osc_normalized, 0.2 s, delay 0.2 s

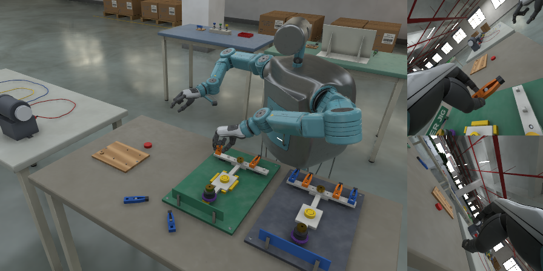R 535 -292 107, 70 -8 -71, 68 37 63, 29, tips 15 17 124, 15 77 125, 6 44 74. L 476 119 111, 22 -21 -95, -85 44 -29, 8, tips 15 -30 124, 15 -61 125, 7 -45 63. Base. Camera 876 1014 748, -30 -81 -51, -94 34 2

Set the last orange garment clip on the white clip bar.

[0.000, 0.000, 0.000, 0.000, 0.000, 0.000, 0.40, 0.000, 0.000, 0.000, 0.000, 0.000, 0.000, 0.000, 0.000, 0.000, -0.125, -0.074, -0.125, 0.125, 0.059, -0.200, 1.00, 0.000, 0.000, 0.000, 0.000, 0.000, 0.000, 0.000, 0.000, 0.000, 0.000, 0.000, 0.000]
